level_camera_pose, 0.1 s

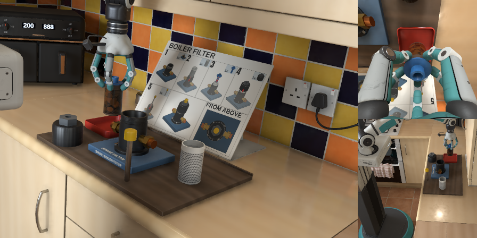R -159 318 1280, 0 100 -1, 14 1 99, 50, tips 0 -31 146, 29 -9 146, 20 27 146, -20 29 146, -32 -10 146. Base. Camera 477, 3 30 95, 99 -11 0
R460580570500600499514501599050t500500500i500500500m500500500r500500500l500500500 B500500500

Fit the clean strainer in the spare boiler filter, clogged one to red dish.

R460580570500600500515500599036t500513494i484505492m488485492r512486493l518505492
